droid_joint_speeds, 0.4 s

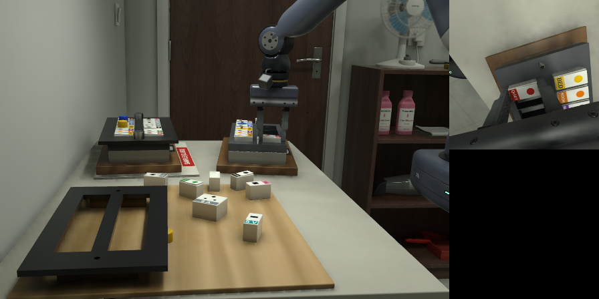R joints 34 42 90 0 49 -115, 432 -252 84, 0 0 -100, 99 -15 0, 44. Torso joints 504. Base. Camera 664 823 308, -11 -97 -23, -99 10 2

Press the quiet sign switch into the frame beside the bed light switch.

[0.00, -0.10, 0.00, 0.00, 0.10, 0.00, 0.70, 0.002, 0.000, 0.000, 0.000]
